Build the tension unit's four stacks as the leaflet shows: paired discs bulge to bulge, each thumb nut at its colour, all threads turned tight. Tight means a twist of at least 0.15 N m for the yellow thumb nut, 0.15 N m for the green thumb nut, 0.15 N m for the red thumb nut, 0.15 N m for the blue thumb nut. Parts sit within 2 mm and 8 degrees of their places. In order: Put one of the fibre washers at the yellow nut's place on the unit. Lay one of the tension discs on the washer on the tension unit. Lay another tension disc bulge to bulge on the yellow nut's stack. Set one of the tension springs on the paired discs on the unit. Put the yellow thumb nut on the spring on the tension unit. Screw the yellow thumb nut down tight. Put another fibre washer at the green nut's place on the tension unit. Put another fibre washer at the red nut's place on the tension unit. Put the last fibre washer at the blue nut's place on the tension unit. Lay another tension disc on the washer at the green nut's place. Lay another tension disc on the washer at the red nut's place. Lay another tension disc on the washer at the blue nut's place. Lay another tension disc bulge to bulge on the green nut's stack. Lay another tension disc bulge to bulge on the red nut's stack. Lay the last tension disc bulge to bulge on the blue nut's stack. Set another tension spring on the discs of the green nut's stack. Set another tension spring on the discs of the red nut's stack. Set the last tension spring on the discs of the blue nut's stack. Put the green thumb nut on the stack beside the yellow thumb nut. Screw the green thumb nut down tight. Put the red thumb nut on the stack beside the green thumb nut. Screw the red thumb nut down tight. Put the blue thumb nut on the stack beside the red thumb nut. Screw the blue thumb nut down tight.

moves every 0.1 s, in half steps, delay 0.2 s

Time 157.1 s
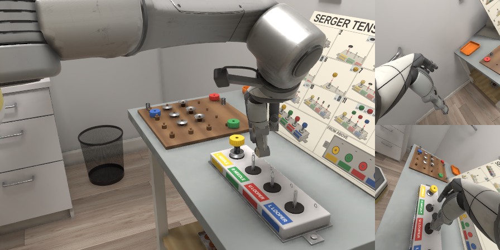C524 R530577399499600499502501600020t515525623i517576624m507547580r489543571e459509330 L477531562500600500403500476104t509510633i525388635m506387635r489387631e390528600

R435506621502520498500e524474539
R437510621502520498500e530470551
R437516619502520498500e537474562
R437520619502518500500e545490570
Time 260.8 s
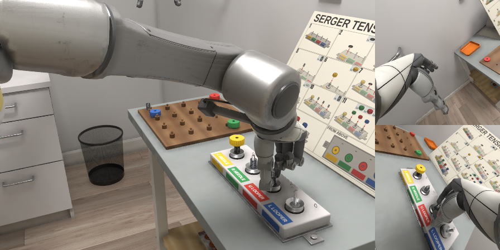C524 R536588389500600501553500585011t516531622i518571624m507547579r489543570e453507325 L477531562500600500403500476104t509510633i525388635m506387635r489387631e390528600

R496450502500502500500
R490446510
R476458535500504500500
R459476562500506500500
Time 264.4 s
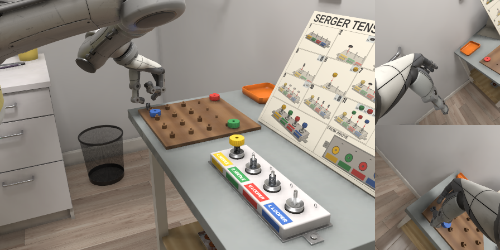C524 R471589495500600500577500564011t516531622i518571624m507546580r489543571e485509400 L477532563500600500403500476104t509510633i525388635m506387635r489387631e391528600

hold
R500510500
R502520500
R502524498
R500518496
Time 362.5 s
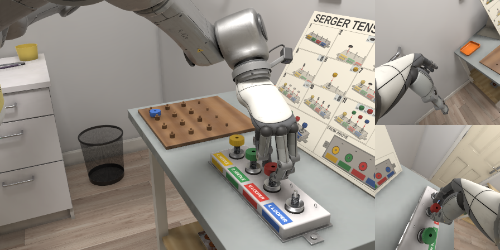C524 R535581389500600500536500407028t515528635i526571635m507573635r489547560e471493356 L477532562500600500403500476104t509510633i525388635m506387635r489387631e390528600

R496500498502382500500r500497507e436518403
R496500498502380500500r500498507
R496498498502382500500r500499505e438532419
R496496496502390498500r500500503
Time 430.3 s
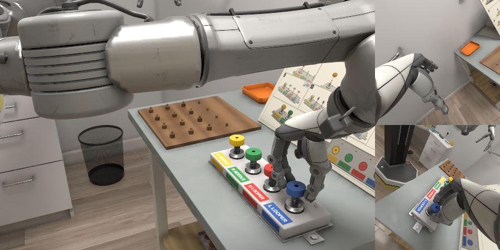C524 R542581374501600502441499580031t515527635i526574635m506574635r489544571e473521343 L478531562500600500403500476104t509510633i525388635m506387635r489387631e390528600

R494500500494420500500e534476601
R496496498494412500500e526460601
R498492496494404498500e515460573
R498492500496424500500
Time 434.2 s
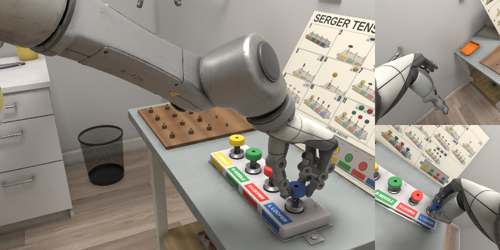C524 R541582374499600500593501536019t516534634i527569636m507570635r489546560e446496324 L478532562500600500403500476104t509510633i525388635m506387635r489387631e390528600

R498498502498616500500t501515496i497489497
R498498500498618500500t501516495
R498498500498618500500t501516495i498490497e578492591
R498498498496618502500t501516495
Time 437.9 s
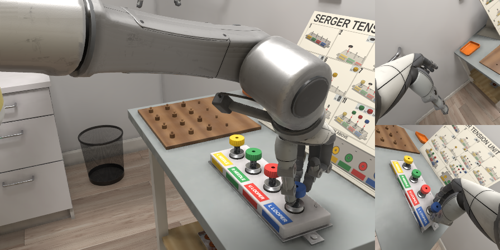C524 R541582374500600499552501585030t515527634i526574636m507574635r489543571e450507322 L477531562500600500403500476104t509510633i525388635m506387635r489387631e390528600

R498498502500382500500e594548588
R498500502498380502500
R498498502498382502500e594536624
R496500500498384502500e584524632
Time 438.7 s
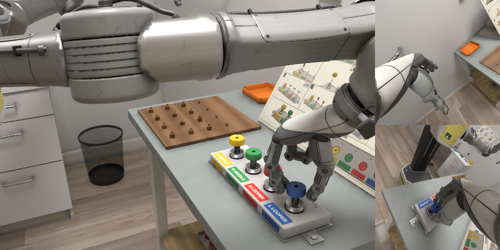C524 R541582374501600502421499561030t515527634i526574636m507574635r489543571e479522354 L478532562500600500403500476104t509510633i525388635m506387635r489387631e390528600

R498494500496402500500e515466569
R496494498496428500500
R496496496496466500500
hold
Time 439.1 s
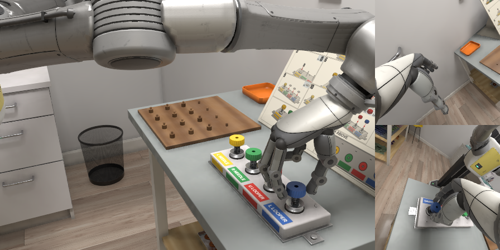C524 R542582375500600502400500495030t515527634i526574636m507574635r489543571e483517369 L477531562500600500403500476104t509510633i525388635m506387635r489387631e390528600

hold
hold
hold
Rt500501500i500498500m500499500
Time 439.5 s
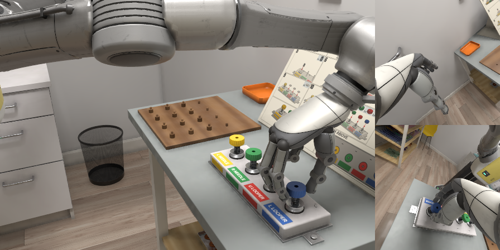C524 R541582374500600501401500488030t515527634i526574636m507574635r489543571e483515369 L477531562500600500403500476104t509510633i525388635m506387635r489387631e390528600

R496498498500502500500t501505500i500494500m500496500
R496498498500504500500i500494500m500495500
R498498498500506500500t500502500i500494500m500495500
R496498498500514500500t500499500m500495500
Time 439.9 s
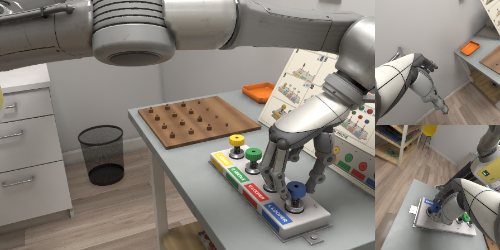C524 R541582374500600500401500489025t515529634i526570636m507571635r489543571e483515369 L477531562500600500403500476104t509510633i525388635m506387635r489387631e390528600

R496498498500530500500t501506499i499496499m500498499
R498498498500562498500t502518495i498492497m500493497r500500498e504514508
R498500500500596498500t503528490i498488495m499489494r500500497
R496498498500614500500t503526491i498487495m499488494r500500497e484494453
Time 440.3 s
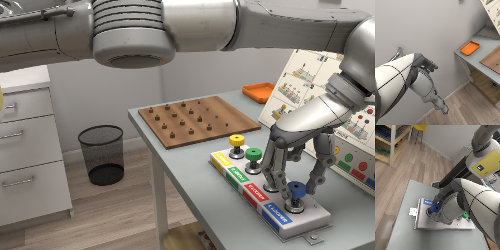C524 R541582374499600500400499504022t515530634i526567636m507569636r489543571e483516369 L477531562500600500403500476104t509510633i525388635m506387635r489387631e390528600

R496498498502618500500t502526490i498486495m499486494r500500497e466488409
R494498498500618500500t502526490r500500497e444492376
R496498498502618500500t502526490r500500497e426500363
R496496498502618498500t502526490r500501497
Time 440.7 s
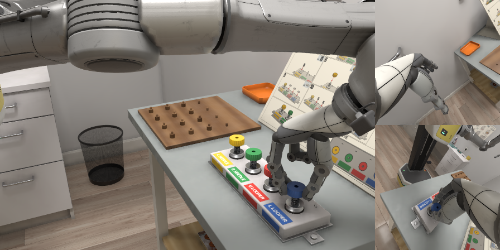C524 R541582374500600499433500574019t516533634i526567635m506569635r489544567e479514358 L477531562500600500403500476104t509510633i525388635m506387635r489387631e390528600

R496496498502618498500t502526490r500501497
R496496498500618498500t502526490r500501497
R498496498500616496500t502526491r500501497e421448439
R498498498500600496500t502525491
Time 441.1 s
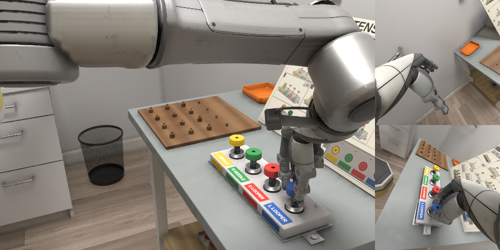C524 R541582374498600499508501600019t516533634i526567635m506569635r489545563e463511334 L477531562500600500403500476104t509510633i525388635m506387635r489387631e390528600

R498498498502584496500t502525491r500501499
R498498498500574496500t502525491r500501499
R498498498500570496500t502525491
R496498498500566498500t502525491e486480499
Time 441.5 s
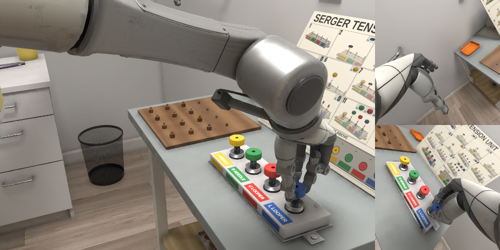C524 R541582374498600500569501572019t516533634i526567635m507569635r489546561e450501325 L477532562500600500403500476104t509510633i525388635m506387635r489387631e390528600

R496498498500562498500t502525491e491510488
R496498498500566498500t501525491e497530484
R496498498498586498500t501525491
R496498498498604498500t501525491
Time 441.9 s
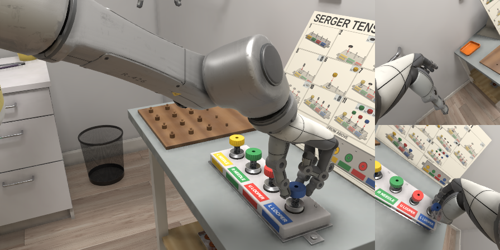C524 R541582374499600500594501534019t516533634i526567635m507570635r489546560e446498323 L478532562500600500403500476104t509510633i525388635m506387635r489387631e390528600

R498496498498600498500t501525491m499484493
R498496498498582498500t501524491
R496496498498548500500t501525491
R496496496498520500500t501525491
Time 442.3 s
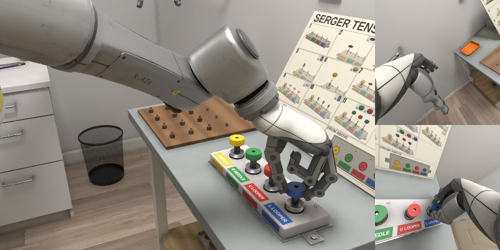C524 R541582375500600501595501470018t516534634i527566635m506570635r489546560e451501325 L478532562500600500403500476104t509510633i525388635m506387635r489387631e390528600

Rt501524491
Rt501524491
Rt501519494i497490497m500488495
Rt500506498i499497499m500496498
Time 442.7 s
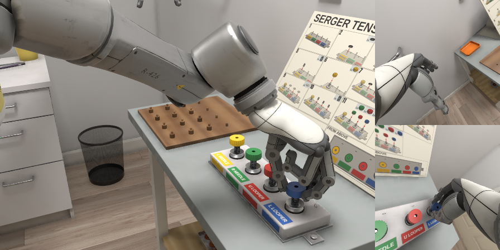C524 R541582375500600500590500457018t516534634i527566635m506570635r489546560e454500328 L477532562500600500403500476104t509510633i525388635m506387635r489387631e390528600

Rt500499500i500501500m500501500
hold
Rt500499500i499500500
R498498498i499500500m500501500
Rt500497500i499502500m500503500
Rt499493500i499508499m500507500r500499503
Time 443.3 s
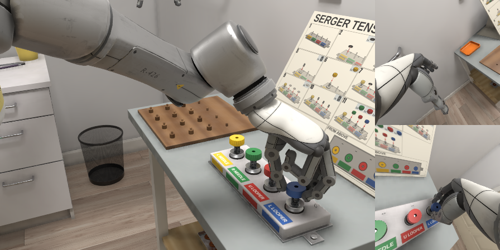C524 R541582375500600500590500456022t515532634i528569636m506572635r489546560e454500328 L477531562500600500403500476104t509510633i525388635m506387635r489387631e390528600

Ri499509499m500505500r500498506
Ri498507499r500498508
Ri498502500m501499500r500498507
Ri499499501r500499505
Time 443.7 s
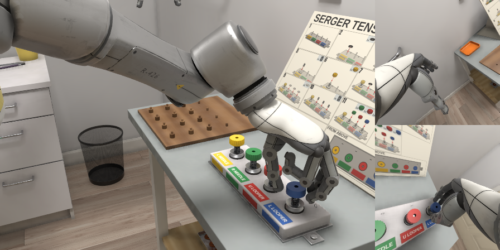C524 R541582374500600500590500456036t514525634i527577635m506578635r489545564e454500328 L477531562500600500403500476104t509510633i525388635m506387635r489387631e390528600

hold
hold
hold
hold
hold
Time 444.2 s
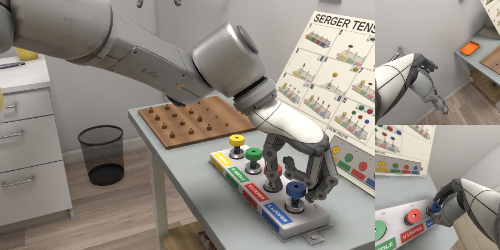C524 R541582374500600500590500457036t514525634i526577636m507576635r489543571e454500329 L477531562500600500403500476104t509510633i525388635m506387635r489387631e390528600

hold
R500498500
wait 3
R498498500500496500500t500502501i500497500m500498500
R498498500500490500500t500503500i500497499m500498499
R498498500500476500500t501512498i499493498m500493498r500501498
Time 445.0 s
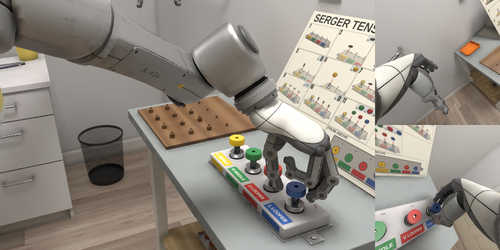C524 R541582374500600500590500457036t514525634i526577636m507576635r489543571e454500329 L477531562500600500403500476104t509510633i525388635m506387635r489387631e390528600

R498498498502456500500t500501500i500499500m500499500r500500501
R496498498502426500500i500502501r500500501
R496498496502402500500e465502470
R498498496502404500500i500501500
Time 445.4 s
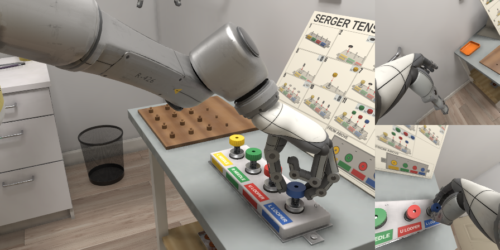C524 R541582375499600500598501479026t515530634i525572635m507573635r489543571e452501326 L477532562500600500403500476104t509510633i525388635m506387635r489387631e390528600

R500496498502416498500
R500498500502426498500
R500498498500428498500e512510505
R500496500500428500500e520536501
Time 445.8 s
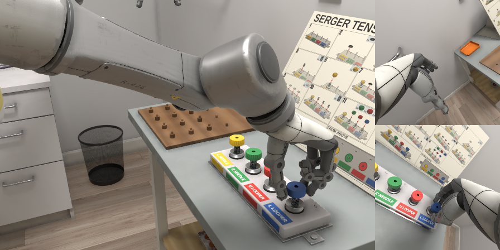C524 R541582374499600500591501541030t515527634i525574635m507574635r489543571e446501322 L477531562500600500403500476104t509510633i525388635m506387635r489387631e390528600

R496498500500426502500e528554501
R496498502502428502500e534558506
R496498500502432500500
R496498502502448500500
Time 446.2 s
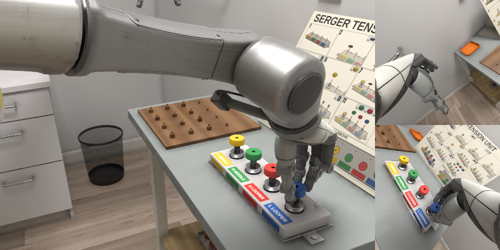C524 R541582374500600500560501580030t515527634i525574635m507574635r489543571e449506321 L477531562500600500403500476104t509510633i525388635m506387635r489387631e390528600

R496498502500474500500
hold
R496498498
hold
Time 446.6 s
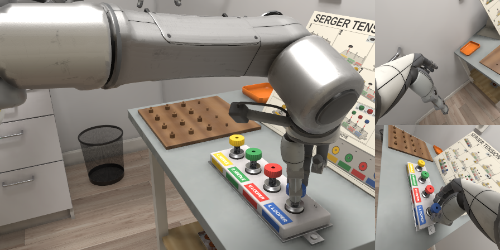C524 R541582374500600501534499594030t515527634i525574635m507574635r489543571e454513323 L478532562500600500403500476104t509510633i525388635m506387635r489387631e390528600

hold
Rt500502500i500499500m500499500
R498500500t501505500i500495500m500495500
R498498500500502500500t501505500
R498498500500506500500t501505500i500495500m500495500
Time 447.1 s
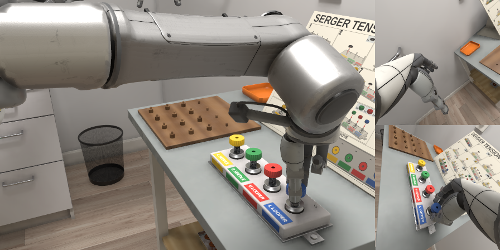C524 R541582374500600500534500594029t515528634i525573635m507573635r489543571e454513324 L477531562500600500403500476104t509510633i525388635m506387635r489387631e390528600

R498498500500516500500t500501500i500499500m500499500
R498498498500528500500t501511497i499495499m499495498r500500499
R498498498498548500500t502522493i498490497m499490496r500500497e480476491
R498498498498566500500t503528489i498486495m499487494
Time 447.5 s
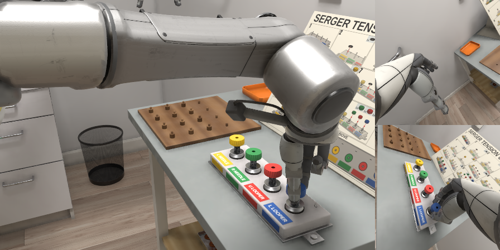C524 R541582374500600500541500591023t515531635i526570636m507570636r489543571e453512323 L477531562500600500403500476104t509510633i525388635m506387635r489387631e390528600

R496498500500576500500t502526490r500500497
R496498502500578498500t502527490i497485495m500487495r500500497
R496498504500578498500t502527490r500500497
R498498502500578498500t502527490i497487496m499485494r500500497
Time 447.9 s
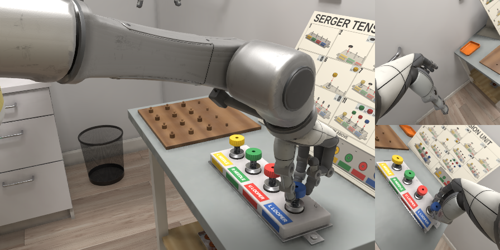C524 R541582374499600500577501564019t516533634i527569635m506569635r489543568e448507320 L477531562500600500403500476104t509510633i525388635m506387635r489387631e390528600

R500498498500590498500t502527490i498489496m499484493r500501497e510522500
R500498496500600498500t502527490i498491497m499483493r500501497
R502496496500576498500t502527490r500501497
Rt502527490r500501498
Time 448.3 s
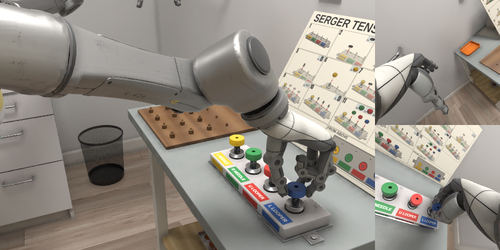C524 R541582375499600500599501511018t516534634i527565635m507571636r489544564e446508319 L477532562500600500403500476104t509510633i525388635m506387635r489387631e390528600

Rt502528489i497492497m499481492
Rt502528489r500502499
Rt502522492i498494498m499485494r500501499
Rt501509498i499498499m500494498
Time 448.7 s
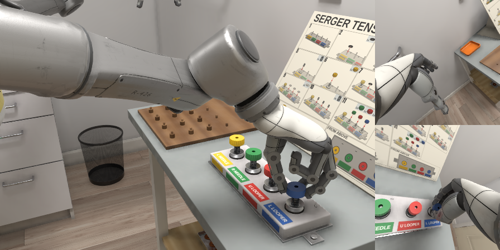C524 R541582376500600500599500488017t516534634i526563634m507571636r489545561e449510321 L477532563500600500403500476104t509510633i525388635m506387635r489387631e390528600

Rt500499500i500501500m500500501r500499501
Rm500501500
Ri500501500
R498498492500502500500t500500499m500501499
Rt500498500i499502500m500502500
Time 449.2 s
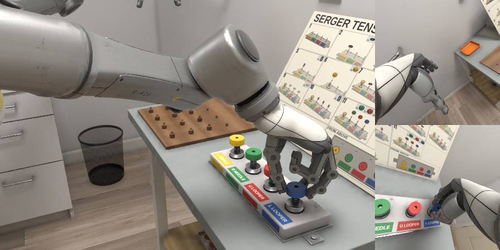C524 R541582375500600500599500487021t515532634i527565635m507573637r489546561e449510321 L477532562500600500403500476104t509510633i525388635m506387635r489387631e390528600

Rt499494500i499507500m500506500r500499502
Rt499493500i499509500m500505500r500499505
Ri499510500m500502499r500499506
Rt500498500i499504500r500499506
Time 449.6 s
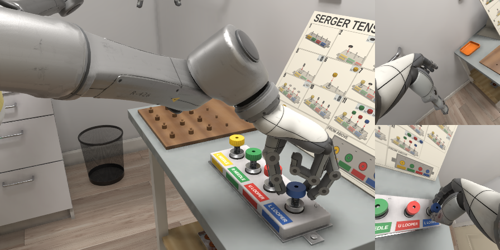C524 R541582374500600500599500486027t515529634i526570635m507575636r489545562e449510320 L477531562500600500403500476104t509510633i525388635m506387635r489387631e391528600

Rm500499500r500499505
Rt500501500i500498500
hold
hold
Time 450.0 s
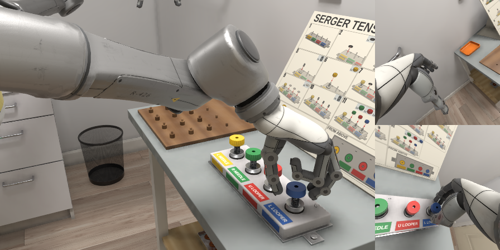C524 R541582374500600500599500486037t514524634i525577635m507577635r489543570e449510320 L477531562500600500403500476104t509510633i525388635m506387635r489387631e391528600

hold
R498484500
R498470500
R498454498
R494446498
R480442493
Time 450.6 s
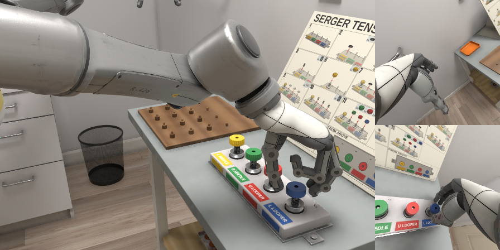C524 R541580374500600500599500486036t514525634i525576635m507577636r489543571e448509320 L477531562500600500403500476104t509510633i525388635m506387635r489387631e390528600

R461440486
R443442477
R433448473
R433460473
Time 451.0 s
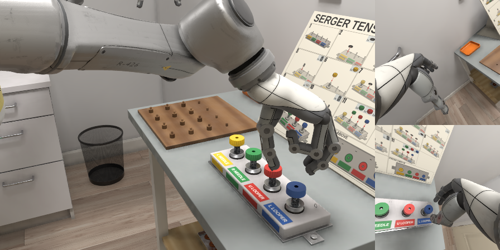C524 R537569373500600500599500486036t514525634i525576635m507577636r489543571e443506318 L478532562500600500403500476104t509510633i525388635m506387635r489387631e390528600

R441466477
R453474482
R465480488
R480490493
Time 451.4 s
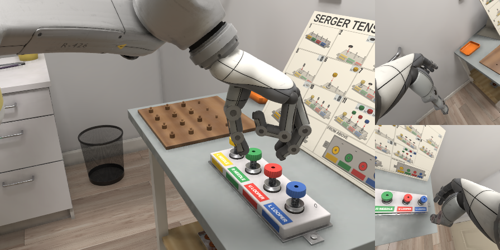C524 R525560368500600500599500486036t514525634i525576635m507577636r489543571e431504311 L477531562500600500403500476104t509510633i525388635m506387635r489387631e390528600

hold
R498498500
hold
hold
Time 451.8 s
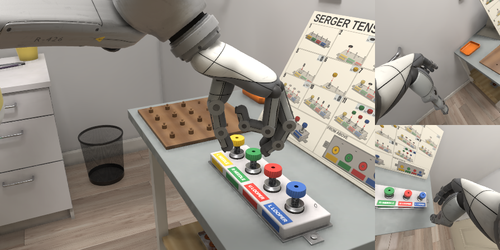C524 R520557366500600500599500487036t514525634i525576635m507577636r489543571e426504310 L477531562500600500403500476104t509510633i525388635m506387635r489387631e391528600

hold
hold
hold
hold
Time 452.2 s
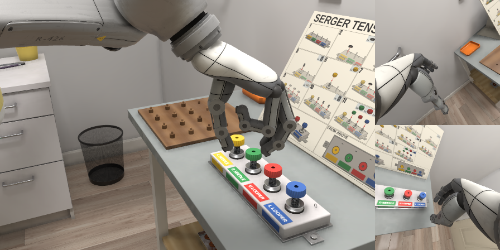C524 R520557366500600500599500487036t514525634i525576635m507577636r489543571e427504310 L477531562500600500403500476104t509510633i525388635m506387635r489387631e391528600

hold
hold
hold
hold
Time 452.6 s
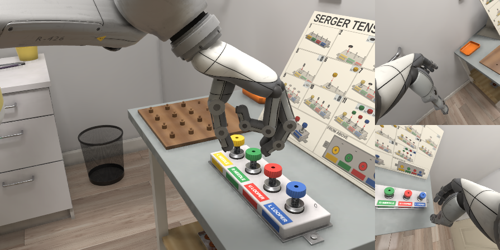C524 R520557366500600500599500487036t514525634i525576635m507577636r489543571e427504310 L477531562500600500403500476104t509510633i525388635m506387635r489387631e391528600

done
